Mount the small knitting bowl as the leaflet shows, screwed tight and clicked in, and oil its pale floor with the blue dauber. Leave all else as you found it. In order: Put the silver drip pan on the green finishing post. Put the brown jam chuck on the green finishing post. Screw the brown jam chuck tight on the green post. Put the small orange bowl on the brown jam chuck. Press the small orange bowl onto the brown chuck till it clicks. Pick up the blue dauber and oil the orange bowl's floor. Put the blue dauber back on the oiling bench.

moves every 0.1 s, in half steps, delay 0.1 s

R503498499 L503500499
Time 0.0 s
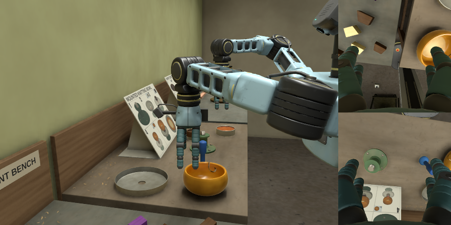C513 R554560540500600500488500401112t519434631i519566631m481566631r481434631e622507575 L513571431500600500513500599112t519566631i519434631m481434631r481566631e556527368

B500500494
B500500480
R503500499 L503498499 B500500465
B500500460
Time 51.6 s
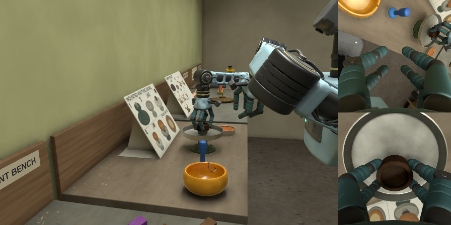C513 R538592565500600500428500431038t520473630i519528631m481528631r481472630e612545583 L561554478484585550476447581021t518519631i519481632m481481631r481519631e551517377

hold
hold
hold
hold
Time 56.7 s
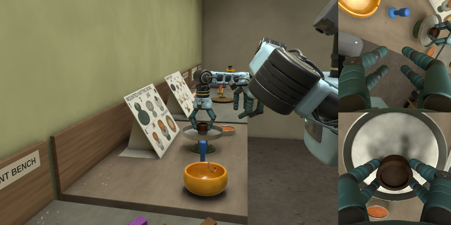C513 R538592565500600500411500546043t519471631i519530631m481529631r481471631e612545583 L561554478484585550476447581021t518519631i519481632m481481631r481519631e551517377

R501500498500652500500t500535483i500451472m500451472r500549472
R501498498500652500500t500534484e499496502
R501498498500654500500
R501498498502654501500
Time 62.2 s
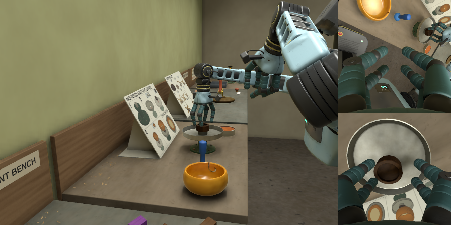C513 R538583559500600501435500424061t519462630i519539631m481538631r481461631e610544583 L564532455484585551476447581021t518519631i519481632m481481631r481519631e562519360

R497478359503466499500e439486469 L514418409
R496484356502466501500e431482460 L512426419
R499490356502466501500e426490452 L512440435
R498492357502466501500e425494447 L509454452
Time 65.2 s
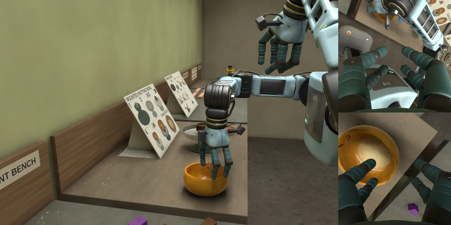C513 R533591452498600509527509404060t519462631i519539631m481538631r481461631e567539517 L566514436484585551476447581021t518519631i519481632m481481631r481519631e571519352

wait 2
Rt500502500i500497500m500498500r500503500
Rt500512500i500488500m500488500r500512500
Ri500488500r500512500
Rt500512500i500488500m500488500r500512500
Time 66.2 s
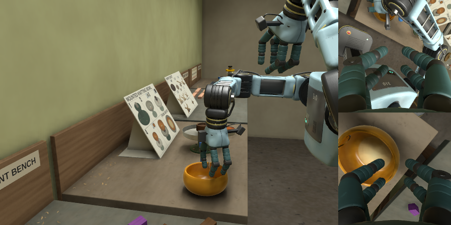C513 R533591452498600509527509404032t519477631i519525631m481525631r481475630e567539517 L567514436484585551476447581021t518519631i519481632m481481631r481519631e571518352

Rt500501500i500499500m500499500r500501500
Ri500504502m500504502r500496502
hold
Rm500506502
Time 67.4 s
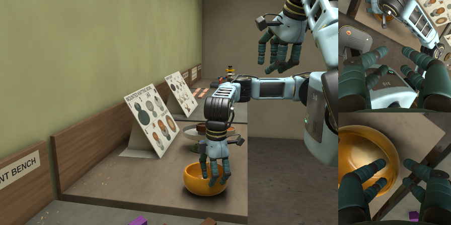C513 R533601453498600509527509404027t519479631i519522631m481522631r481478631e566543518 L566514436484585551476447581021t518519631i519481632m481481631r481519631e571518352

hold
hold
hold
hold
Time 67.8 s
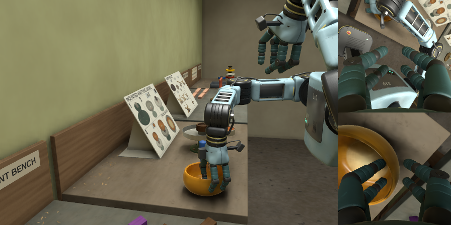C513 R534604453498600509527509404027t519479631i519522631m481522631r481478631e566545518 L567514436484585551476447581021t518519631i519481632m481481631r481519631e571518352

Rt500504500i500496500m500495500r500504500
hold
Rt500504500i500496500r500504500
Rt500504500i500496500m500495500r500504500
Rt500504500i500496500m500495500r500504500
Rt500504500i500496500r500504500
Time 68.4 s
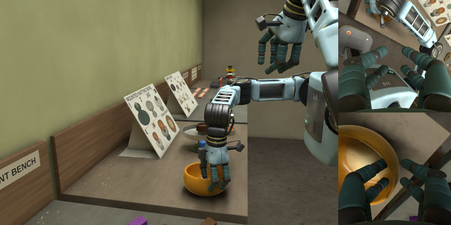C513 R534604453498600509527509404018t519483631i519518631m481517631r481482631e566545518 L567514436484585551476447581021t518519631i519481632m481481631r481519631e571518352

Rt500504500i500496500m500495500r500504500
Rt500504500i500496500m500495500r500504500
Rt500504500i500496500m500495500r500504500
Rt500504500i500496500m500495500r500504500
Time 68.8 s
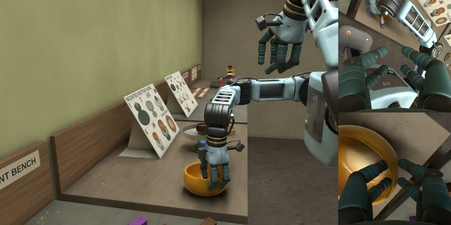C513 R534604453498600509527509404009t519488631i519513631m481511631r481487631e566545518 L567514436484585551476447581021t518519631i519481632m481481631r481519631e571518352

Rt500499500i500496500m500501500r500504500
Rt500499500i500495500m500501500r500499500
Rt500509496i500487494m500485493r500513494
Rt500522488i500471481m500468480r500530481
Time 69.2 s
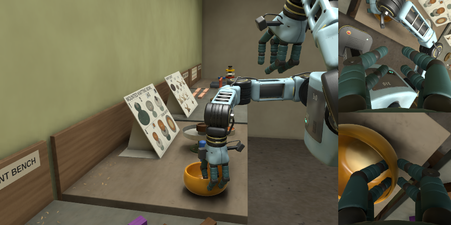C513 R534604453498600509527509404005t519488631i519509631m481511631r481489631e566545518 L567514436484585551476447581021t518519631i519481632m481481631r481519631e571518352

R502500501t500532479i500460466m500458465r500542466
Rt500531478i500460465m500459464r500542464
R502492501t500530479i500461466m500460465
R503470502
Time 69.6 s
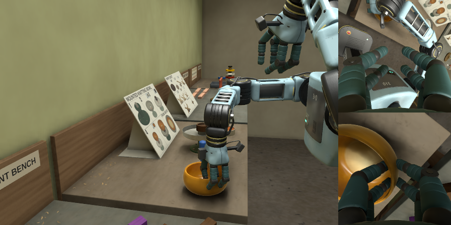C513 R533605453498600508527509404000t519491630i519507630m481507630r481491630e566545518 L566514436484585551476447581021t518519631i519481632m481481631r481519631e571518352

R504444505
R505412515
R505388531
R507378551
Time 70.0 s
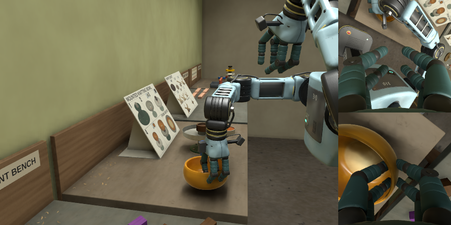C513 R534596454498600508527509404000t519491630i519507630m481507630r481491630e567539520 L566514436484585551476447581021t518519631i519481632m481481631r481519631e571518352

R509380572
R511390592e520436577 L503498502
R513402609e529434589
R513414621e540430598
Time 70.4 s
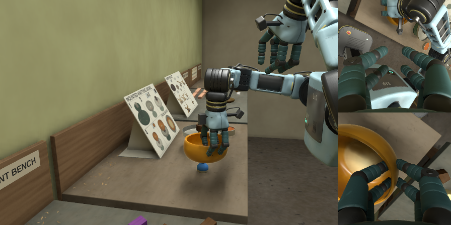C513 R534579463497600508527508404000t519491630i519507630m481507630r481491630e568533528 L566514436484585551476447581021t518519631i519481632m481481631r481519631e571518352

R515428629e547446602
R516440635e553458603
R516450639e562464601
R516458644e567474599
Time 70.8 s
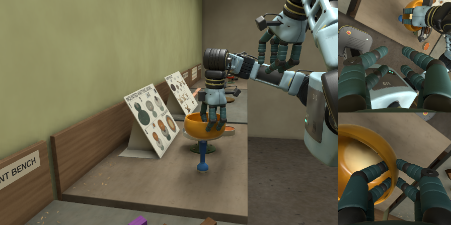C513 R537565485497600508527508404000t519491630i519507630m481507630r481491630e578522549 L567514436484585551476447581021t518519631i519481632m481481631r481519631e571519352

R517466646
R517476646
R517484646
R516492648
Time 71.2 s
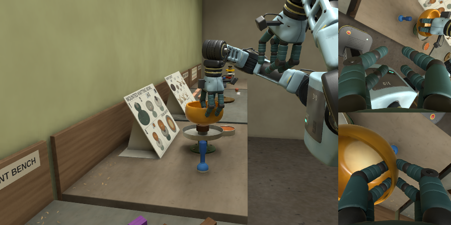C513 R539560508497600508527508404000t519491630i519507630m481507630r481491630e589521564 L567514436484585551476447581021t518519631i519481632m481481631r481519631e571519352

R517500649
R517510649
R517520642
R515534629
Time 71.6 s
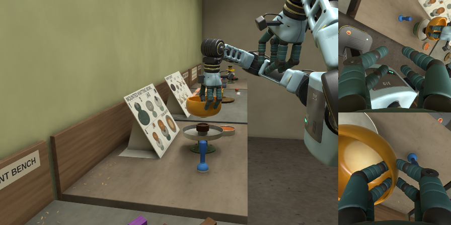C513 R541560529497600508528508404000t519491630i519507630m481507630r481491630e599525573 L567514436484585551476447581021t518519631i519481632m481481631r481519631e571519352

R514546608
R511554573
R505550542
R503534518
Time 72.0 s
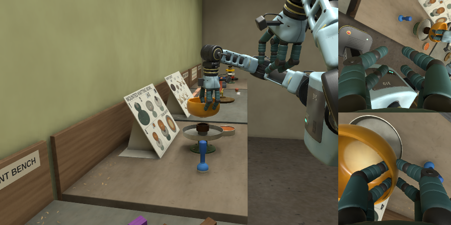C513 R543567548498600508527508404000t519491630i519507630m481507630r481491630e609530580 L567514436484585551476447581021t518519631i519481632m481481631r481519631e571519352

hold
hold
R503500499
hold
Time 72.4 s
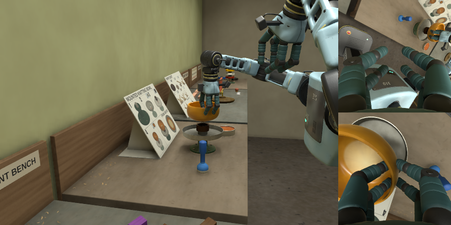C513 R543571550498600508527509404000t519491630i519507630m481507630r481491630e610532581 L567514436484585550476447581021t518519631i519481632m481481631r481519631e571519352

hold
hold
Rt500529480m500460466r500542463
R502498497
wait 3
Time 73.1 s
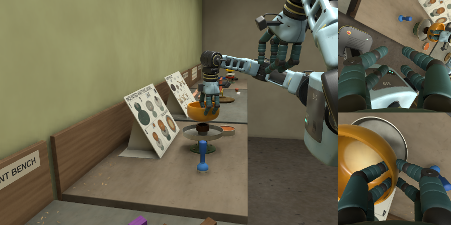C513 R543571550498600508527509404000t518491630i519507630m481507630r481491630e610532581 L567514436484585550476447581021t518519631i519481632m481481631r481519631e571519352

R502498497497500501500
R502500497495500501500
R502504497
R501508498
R501512498
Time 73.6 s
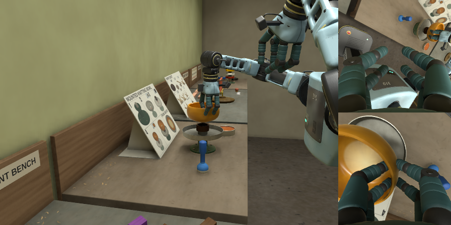C513 R543572549497600506527506404000t518491630i519507630m481507630r481491630e611533582 L567514436484585550476447581021t518519631i519481632m481481631r481519631e571519352

R501514498
R503514499
R503514499
R503512499
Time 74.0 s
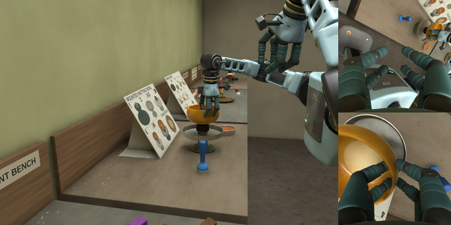C513 R543574549497600506527506404000t518491630i519507630m481507630r481491630e611534582 L567514436484585550476447581021t518519631i519481632m481481631r481519631e571519352

R503510499
hold
hold
hold
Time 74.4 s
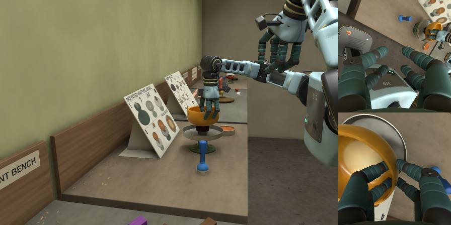C513 R543576549497600506527506404000t518491630i519507630m481507630r481491630e611534582 L567514436484585550476447581021t518519631i519481632m481481631r481519631e571519352

hold
R503500499500502500500t500516492i500477486m500477486r500525485
Rt500501500i500501500m500499500r500499500
Rt500498500i500502500m500502500r500498500
R503496499500500500500t500496500i500504500m500504500r500496500e501490498
R503480499t500490500i500511500m500512500r500490500e498486496
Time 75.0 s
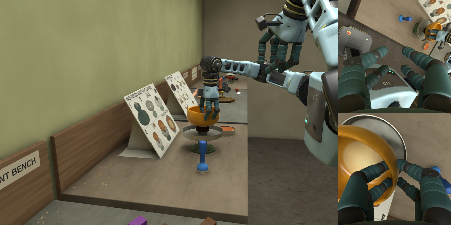C513 R543576549497600506527506404004t518489631i519509630m481509631r481489631e611534582 L567514436484585550476447581021t518519631i519481632m481481631r481519631e571519352

R503458499t500482500i500518500m500520500r500483500
R499442506t500486500i500515500m500515500r500486500
R497438517498500499500t500493500i500509500m500508500r500492500
R490452536
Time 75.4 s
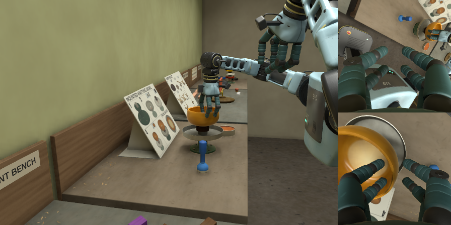C513 R543570550497600505527506404036t518473631i519525630m481526631r481474631e611531581 L567514436484585550476447581021t518519631i519481632m481481631r481519631e571519352

R488472553497500498500
R484498563497500498500
R485518565497500498500
R488540556497500498500
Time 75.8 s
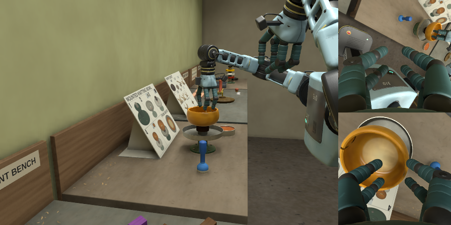C513 R541566557498600503527504404037t518473631i519526630m481526631r481473631e611531581 L567514436484585550476447581021t518519631i519481632m481481631r481519631e571519352

R491554543497500498500
R494566526
R496568514498500499500
R499562506497500501500
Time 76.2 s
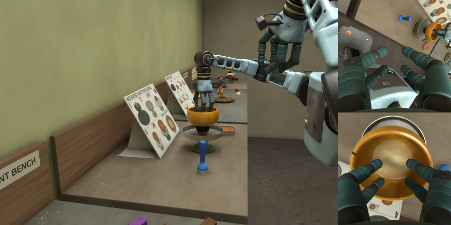C513 R539573565500600501527501404037t518473631i519526630m481526631r481473631e612534582 L567514436484585550476447581021t518519631i519481632m481481631r481519631e571519352

R502550501
R503534499
R503522499
R503514499
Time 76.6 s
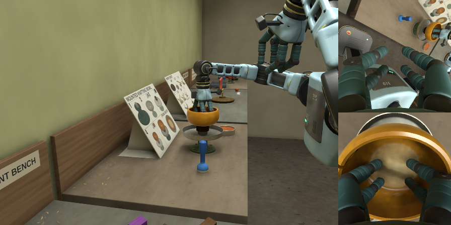C513 R538583565500600500527500404037t518473631i519526630m481526631r481473631e613537583 L567514436484585550476447581021t518519631i519481632m481481631r481519631e571519352

R503512499
R503516499i500500501
R502518501t500501501m500501501
R502518501
